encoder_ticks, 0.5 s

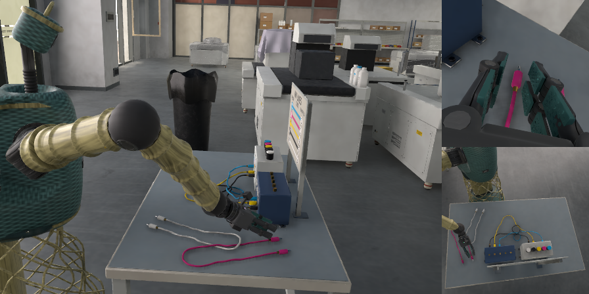R joints 130 52 17 117 4 39 123, 806 -399 51, 86 -1 -52, -2 -100 0, 32. Torso joints 588. Base. Camera 265 -1497 726, 30 91 -30, 95 -30 3
3528,2640,2246,3382,2098,2496,3447,32,588,0,0,2048

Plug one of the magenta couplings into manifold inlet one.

3514,2637,2253,3364,2101,2495,3452,23,588,0,0,2048
